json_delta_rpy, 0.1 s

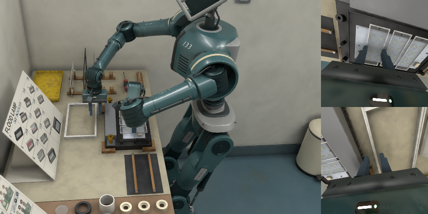R 488 -98 61, 0 0 -100, 100 -1 0, 30. L 314 6 55, 0 0 -100, 0 -100 0, 40. Base. Camera 428 1299 1124, -14 -79 -59, -99 13 7

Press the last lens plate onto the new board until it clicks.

{"left": {"position": {"x": -0.1, "y": 0.0, "z": -2.6}}}
